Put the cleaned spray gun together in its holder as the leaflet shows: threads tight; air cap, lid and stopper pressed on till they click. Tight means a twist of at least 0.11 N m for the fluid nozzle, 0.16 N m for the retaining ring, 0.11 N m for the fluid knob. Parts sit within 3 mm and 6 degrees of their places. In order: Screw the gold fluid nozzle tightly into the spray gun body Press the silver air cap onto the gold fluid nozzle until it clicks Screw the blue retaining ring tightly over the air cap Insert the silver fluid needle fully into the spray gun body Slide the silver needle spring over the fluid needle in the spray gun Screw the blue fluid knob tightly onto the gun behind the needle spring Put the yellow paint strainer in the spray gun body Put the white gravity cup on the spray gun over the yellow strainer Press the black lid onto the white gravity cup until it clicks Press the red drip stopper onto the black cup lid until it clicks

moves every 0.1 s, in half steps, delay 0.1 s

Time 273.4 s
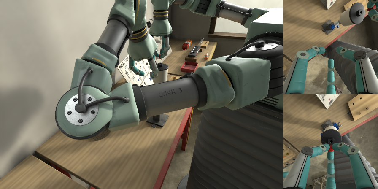C535 R522567425500600500600500501009t500488645i511506645m489506645e576522468 L508565380518592534545462581034t500525647i522487647m479488646e480548304

R507498504 L505498503
L507498504
hold
hold
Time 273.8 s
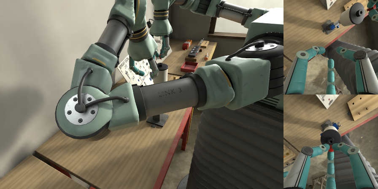C535 R522567425500600500600500501009t500488645i511506645m489506645e577522468 L508565380518592534545462581034t500525647i522487647m479488646e480548305

hold
R504508500
R504518497501500503500
R504526497
R503526499502500505500
